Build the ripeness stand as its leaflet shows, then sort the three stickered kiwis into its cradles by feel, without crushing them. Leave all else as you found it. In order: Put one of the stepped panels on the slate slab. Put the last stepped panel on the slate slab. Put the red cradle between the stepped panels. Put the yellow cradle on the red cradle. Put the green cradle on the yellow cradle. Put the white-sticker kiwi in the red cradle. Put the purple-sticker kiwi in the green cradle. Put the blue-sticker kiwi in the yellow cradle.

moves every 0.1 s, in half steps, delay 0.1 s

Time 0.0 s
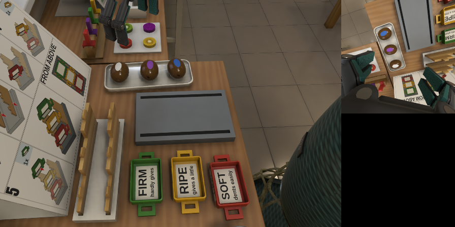C554 R480588373500600500453500412112e586492414

hold
B496500505
B486500518
R501498496 B474499535
B463498551
B455498560
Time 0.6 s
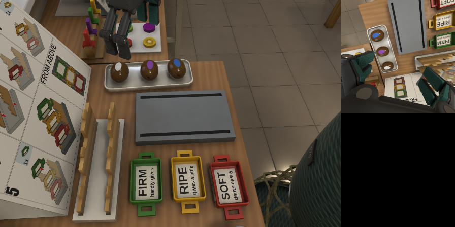C554 R482588359500600499460499409112e585492409

R501498498 B451497564
B451497566
R500500497 B455497558
B463498546
B475499530
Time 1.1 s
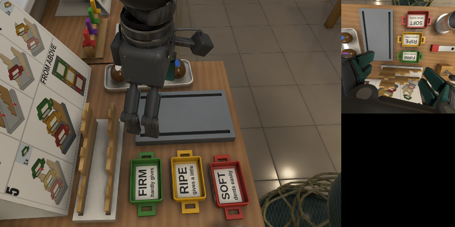C554 R496588314500600500483500401112e583492385

R499500504 B488500513
hold
R498502503
R500500500
hold
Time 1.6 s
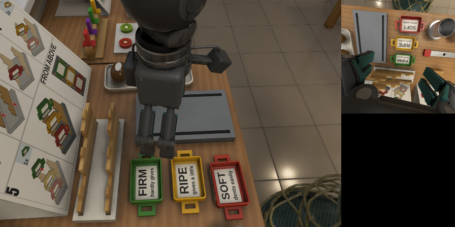C554 R498588310500600500485500401112e584492384

hold
hold
R490504500500508500460
R479510502500516500460
R473512503500524500460
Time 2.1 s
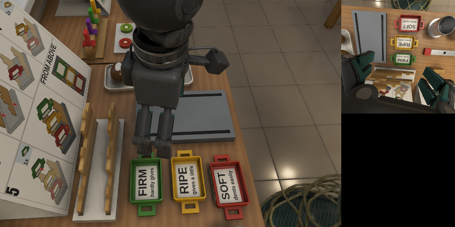C554 R497589311500600500481500402106e584492383

R474512502500532500460
R476508503500536500460
R477508501502538501500e493496471
R476512503502538501500e492496473
R476512503500536500500
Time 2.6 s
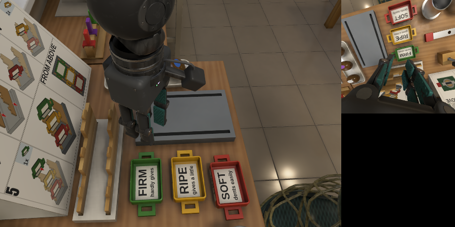C554 R489592312500600500449500414032e581491375

R476510503500536500500
R478510504500538500500
R476510503502538501500
R476510503500536503500
R477510501499536502500e491500474
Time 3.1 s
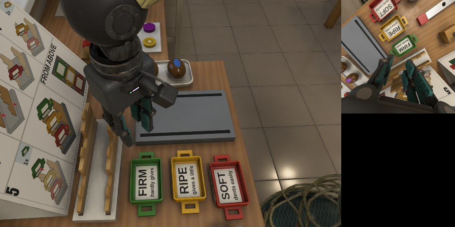C554 R483595312500600500422500437032e578490365

R478508504500538500500e488502475
R476510503500538500500
R477512501500536500500
R476510503502536501500
R475510504502538501500
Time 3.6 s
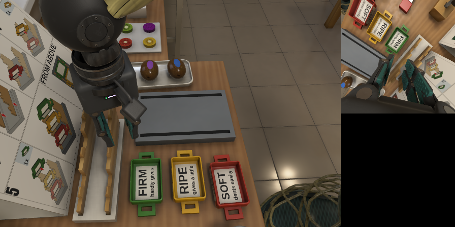C554 R476598314500600500405500468032e575490357

R477510501500536500500
R476510503500534500500e487508476
R478510504500528500500e485508482
R481510503500518500500e488508486
R487506501502510501500e491506491
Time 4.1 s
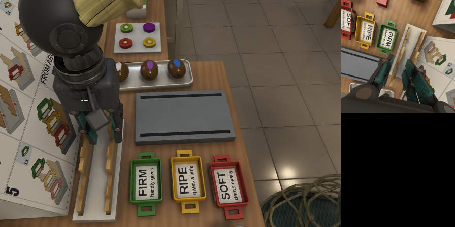C554 R470600314501600500400501494032e572492351

R493504500e495504497
Re498500499
hold
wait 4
R502498501
hold
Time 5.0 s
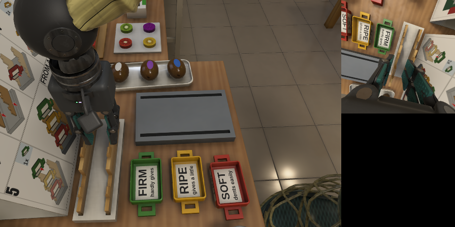C554 R469601314500600501400500497032e571493350

hold
hold
R501516498
R504536498
R504560498
R503574500497502500500
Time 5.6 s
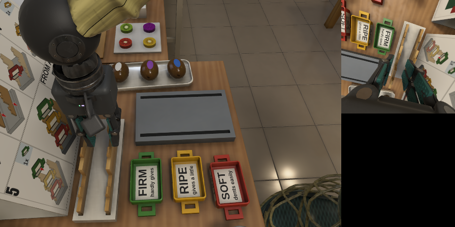C554 R469606314500600501400500497032e569494349

R503576500
R503568500e474522499
R501548498e478516500
R500528500e487510498
R500514500e494504498
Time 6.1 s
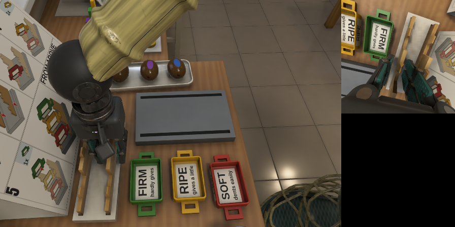C554 R470623314500600499400500498032e563498349

R501508498e498504499
hold
R500500500500500500468
R500498500
hold
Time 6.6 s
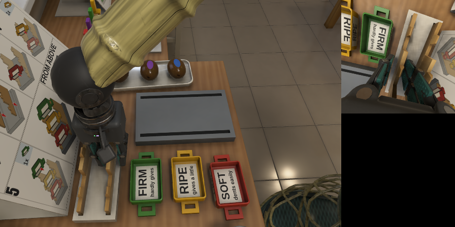C554 R470625314500600499400500498030e562499348

hold
hold
hold
R500488500
R500476500
R500462500
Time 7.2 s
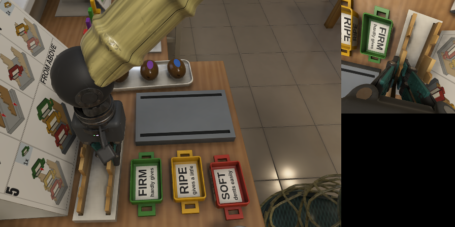C554 R470623314500600499400500498007e563498348

R500454500
R500456500
R501466498e513490506
R501480498e505494506
R500492500e502498504
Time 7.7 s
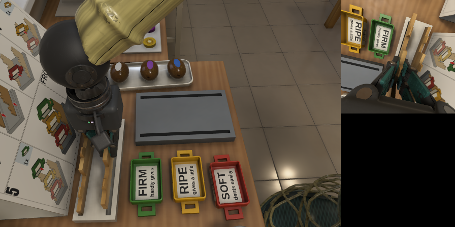C554 R470614314500600499400500498007e567495349

R500496500
hold
hold
hold
R512500514502494501500
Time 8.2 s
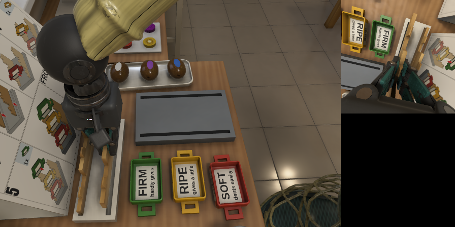C554 R470613314500600499400500498007e567495350

R524500529502486501500
R528498537500476500500
R526500536500470500500
R526502533503466500500
R524498532503464500500e515498552
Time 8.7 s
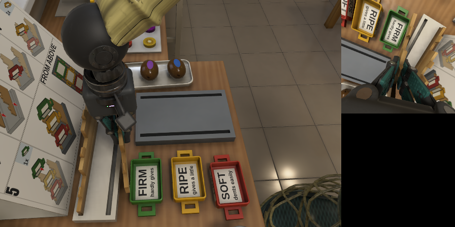C554 R477613323499600500403499475007e572493359

R524498532502464501500
R525500534500464500500
R527500531501464498500
R525498530503464500500
R524500532502464501500
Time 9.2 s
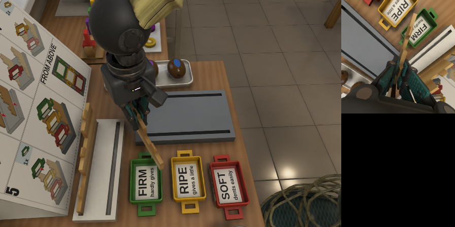C554 R484613332499600501417500444007e577493373

R526500533502464501500e519506557
R526500533501464498500
R524500532501464498500
R524500532502464501500
R527500531502464501500
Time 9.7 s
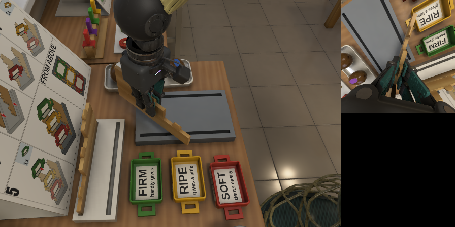C554 R490614340498600502441500419007e582494387

R526500533502464501500
R524500532503464500500e521514554
R524500532503464500500
R526502533501464498500
R524502532500464500500
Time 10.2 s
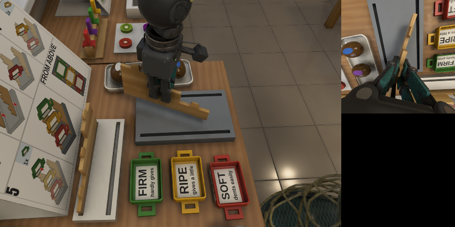C554 R497614348496600502469501405007e587497399

R525502530502464501500
R527502531502464501500
R526504533503466500500e525522552
R524510532501476498500
R521512527500486500500
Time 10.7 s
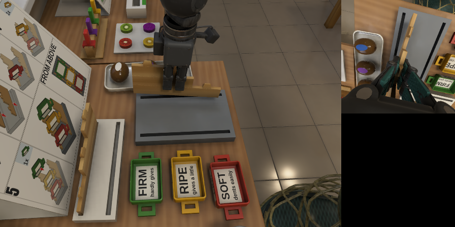C554 R504616358496600501502502400007e596503415

R514508515500492500500
R505502506
hold
R500500500
hold
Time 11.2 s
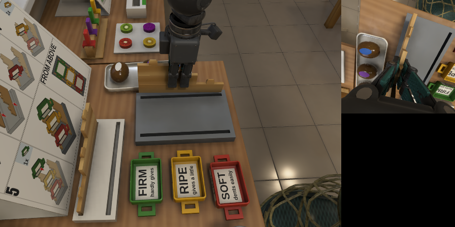C554 R506617360496600501506501400007e597504417

hold
hold
R500504497502498501500
R500508497
R500510497
R501510498
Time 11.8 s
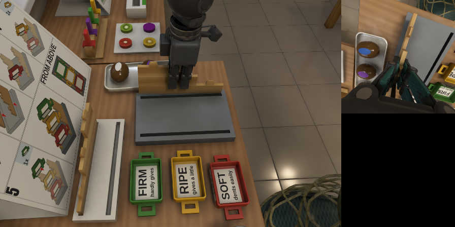C554 R506618360495600502507502400007e596504417

R503510500
R503510500
R504508498
R503508500
R503506500501500498500
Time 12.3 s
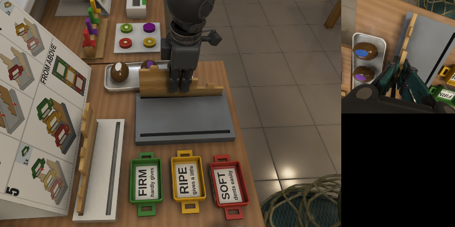C554 R506621360495600502507502400007e595504416

R501506498501500496500
R498508499501498496500
R498510499501500496500
R498510499501500496500
R498510499
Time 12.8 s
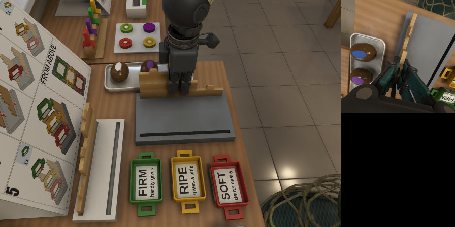C554 R506623360499600502506503400007e593505415

R498508499
R498506499
R500506500
Re495508507
R500502500500498500500
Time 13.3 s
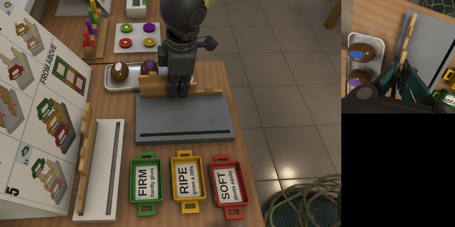C554 R506625360500600503506503400007e591505415

hold
hold
R500502500500500500528
R500500500
hold
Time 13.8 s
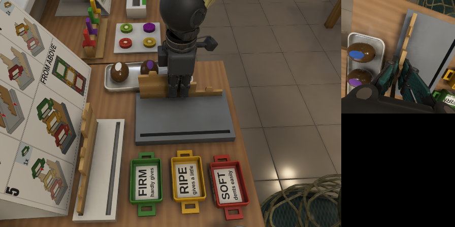C554 R506625360500600503506502400033e591506415

R501494498
R501474498
R498450499e520492507
R497420498e531486507
R496404495500502500500e536480498
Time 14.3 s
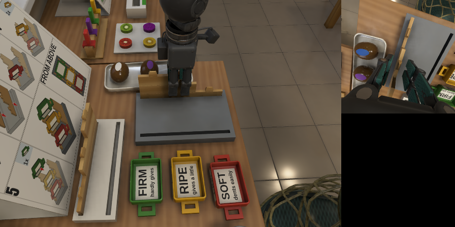C554 R506615360500600502507502400035e596503416

R492404490500514500500e531474483
R486418485500528500500e519470469
R478442480500534500500
R471466472500536500500
R464486465500538500500
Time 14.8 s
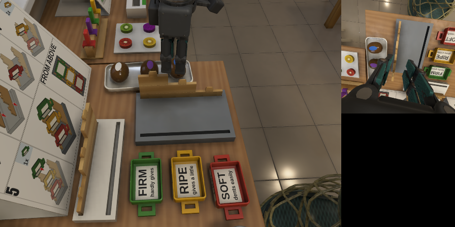C554 R502597356500600502486502401035e600497411

R461500461500538500500
R460506463500538500500
R460506463499538502500e462492446
R460504463499538502500e465494449
R460504463499538502500e466494444
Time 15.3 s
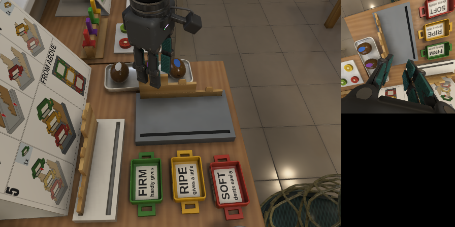C554 R491596346501600502452502412035e591493395

R460506460499538502500e467494443
R460506460499538502500e467496443
R460504463499538502500e468498444
R460504463499538502500e468500444
R460504463499538502500e470502442
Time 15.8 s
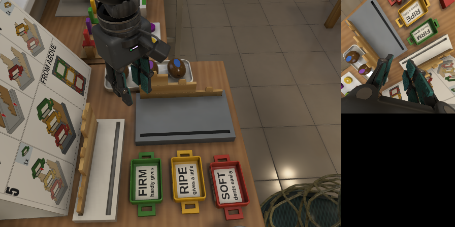C554 R479598335501600501422501438035e580492376

R460504463502536501500e470502442
R461504461502536501500e470504442
R461506461499538502500
R460506463499538502500
R460504463499538502500
